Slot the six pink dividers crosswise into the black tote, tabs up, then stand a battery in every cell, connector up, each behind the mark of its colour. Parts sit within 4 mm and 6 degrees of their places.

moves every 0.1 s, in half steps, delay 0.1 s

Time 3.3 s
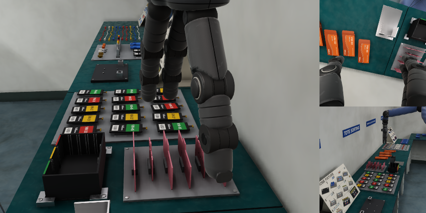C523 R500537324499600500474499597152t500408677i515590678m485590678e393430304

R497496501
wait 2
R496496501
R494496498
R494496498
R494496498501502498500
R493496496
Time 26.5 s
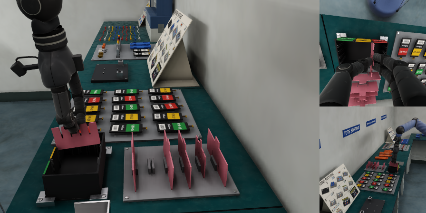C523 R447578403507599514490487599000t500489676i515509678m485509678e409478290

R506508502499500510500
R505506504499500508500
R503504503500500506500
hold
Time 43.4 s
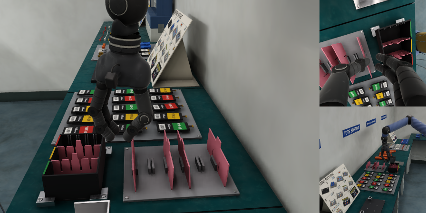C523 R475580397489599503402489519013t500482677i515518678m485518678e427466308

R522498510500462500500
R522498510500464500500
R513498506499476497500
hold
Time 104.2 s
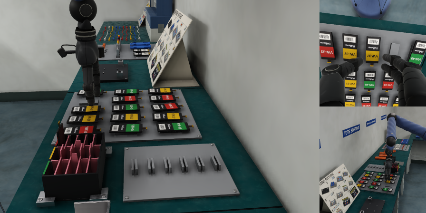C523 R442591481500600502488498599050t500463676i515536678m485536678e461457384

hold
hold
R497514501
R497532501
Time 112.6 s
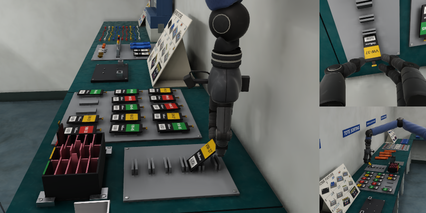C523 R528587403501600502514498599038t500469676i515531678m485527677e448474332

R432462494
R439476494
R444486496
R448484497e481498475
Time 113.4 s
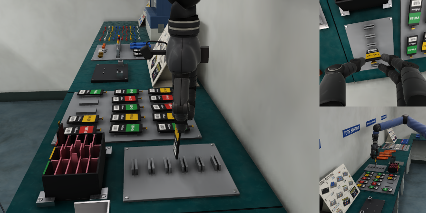C523 R506571401501600502514498599037t500469676i515531679m485526677e436465319

R400472489499502510500e462472470
R395480492499504510500e460476467
R391482490499504510500e464494464
R391484490498504512500e467506461
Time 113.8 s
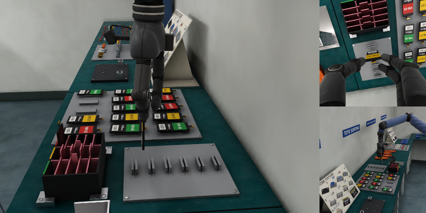C523 R485566399495600501517499599037t500469676i515532679m485526677e427459313

R392486489498502512500e467510461
R391488490499502510500e465514459
R391490490e462518455
R393494491e460516457
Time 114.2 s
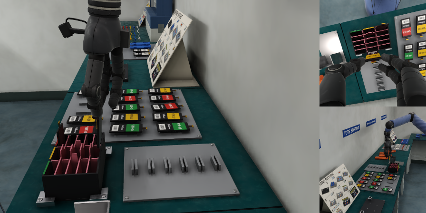C523 R463563396490599501519501598037t500469676i515532679m485526677e419460304

R403496492501500504500e459502465
R420498494i500492498m500499500e463496473
R452498498
hold
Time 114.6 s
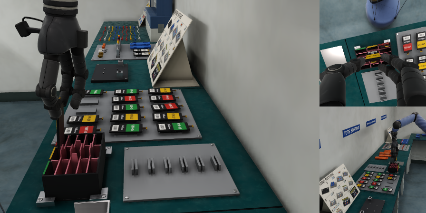C523 R444563394489599501519501598037t500469676i515531679m485526677e411460297

hold
hold
R497496501
hold
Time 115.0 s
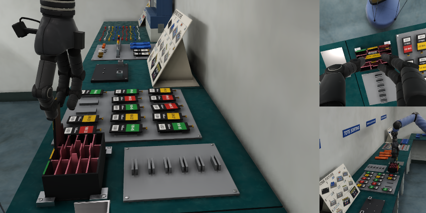C523 R444563394488599501519501598037t500469676i515531679m485526677e410460297

hold
hold
R497522501500500506500t500506499i500491498m500499500
R499548502501500511500t500507498i500490497m500498499
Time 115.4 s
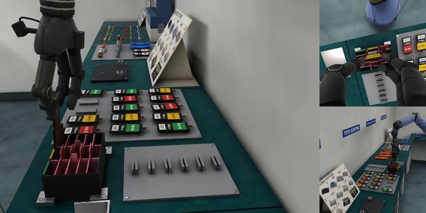C523 R444563394487599501519501598037t500469676i515531679m485525677e410460297

R499562502501502509500t500508498e518528502
R497560501501502504500i500489497m500498499e515526501
R495548502e510526495
R493536502501500496500e503524492
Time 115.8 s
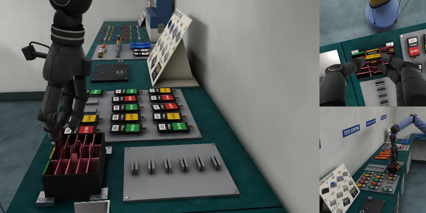C523 R444577395481598501519502598035t500470676i515531679m485524676e415464298

R496522501
R496512501501500496500
R495508502501500496500
R495508502499500496500
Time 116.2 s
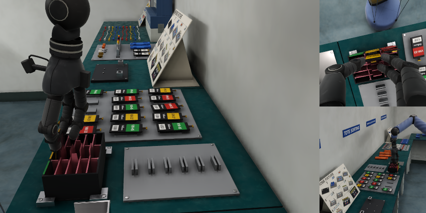C523 R443582395483599502519501598035t500470676i515531679m485523676e416467298

R496506501499500496500
R496504501501500496500
R496502501
hold
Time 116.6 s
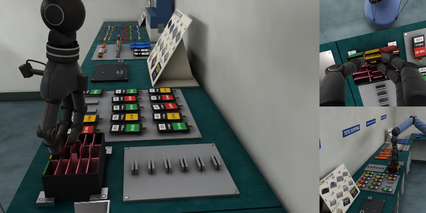C523 R443583395486599503519500598035t500470676i515531679m485523676e415469297

hold
Rt500504499i500494499
Rt500500501i500499500
Rt500498500i500501500m500502500
Rt500497500i500503500m500503500
Rt500496499i500504500m500505500
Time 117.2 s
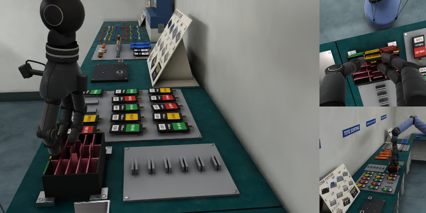C523 R443584395486599503519500598038t500468677i515533679m485524676e415469296

Ri500504500m500504500
Rt500498500i500501500m500506501
Rm500506501
R499496502i500499499m500505501
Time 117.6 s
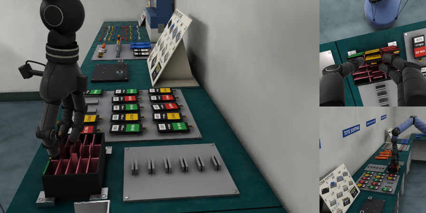C523 R443584395486599503519500598046t500464676i515536679m485531677e415469296

R501494503t500499500m500504501
R503490503
R503486503
R501476504501498498500
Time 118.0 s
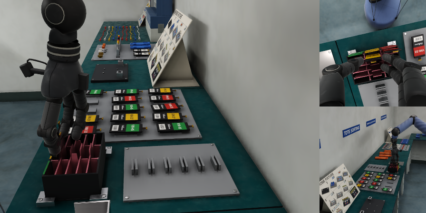C523 R444582395486599503519500598049t500463676i515535678m485534678e415468297

R497462509504498495500
R492456516510498489500
R491462527516496484500e457520460
R490474535518496485500e463522466
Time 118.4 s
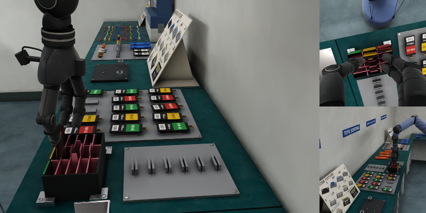C523 R443575398493599509517492598049t500463676i515535678m485534678e409469292

R492484542515498488500
R494494536509498492500
R497500520
R497502508
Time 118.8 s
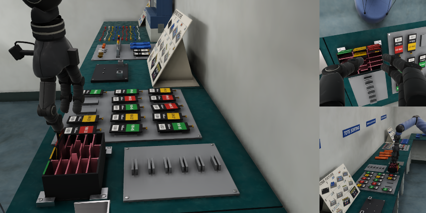C523 R443573405499599515515485598049t500463676i515535678m485534678e408470291

R496502501
R494500500
hold
Rt500499501
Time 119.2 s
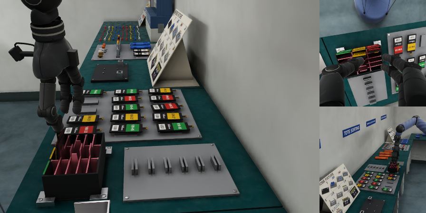C523 R442574405499599516515485598048t500464676i515535678m485534678e408470291

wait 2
R494500500
R487500500
R485500499
R485500499t500498501
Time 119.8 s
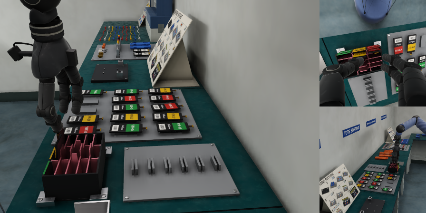C523 R441574405499599516514485598048t500465676i515535678m485534678e408471291

R487500500
R489500502t500497501
hold
R496500501
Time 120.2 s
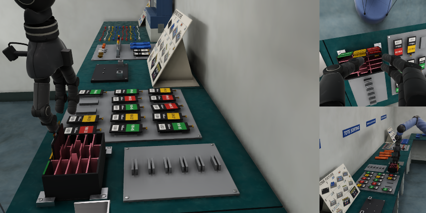C523 R439574405499599516515485598048t500464677i515535678m485534678e407471290

hold
Rt500497500
R496498501
hold
hold
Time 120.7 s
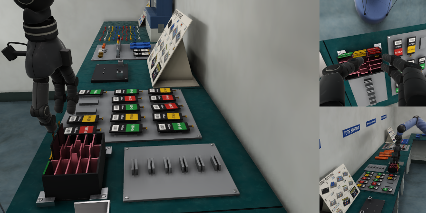C523 R439573404499599516515485598049t500463677i515535678m485534678e407471290

R497496501
R497494501
R499490504i500501500m500502500
R505480510494500500500
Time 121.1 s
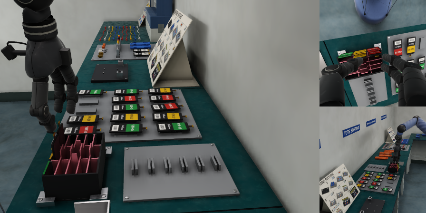C523 R439573404499599516515484598050t500462677i515535678m485534678e407471290

R511474517488500498500t500501500e531452540
R519474525482500498500e548428565
R523478527479500499500
R514486520485500499500
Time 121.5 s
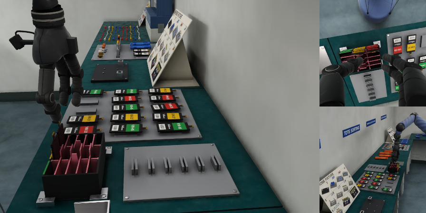C523 R443568408499600504515496599051t500462677i515536678m485536678e417457303

R504494508
hold
R496496499
hold
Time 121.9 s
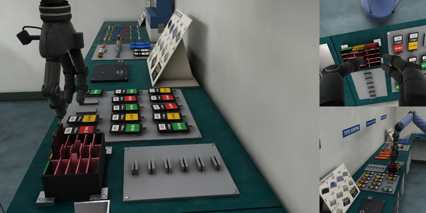C523 R444568409500600502515498599051t500462677i515536678m485536678e418455306

hold
hold
hold
hold
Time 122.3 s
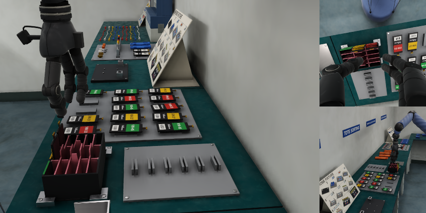C523 R444568409500600502515498599051t500462677i515536678m485536678e418455306

R511502535500496500500
R524506572500492500500
R533508596498490499500e566468592
R533510600501490498500e561472595
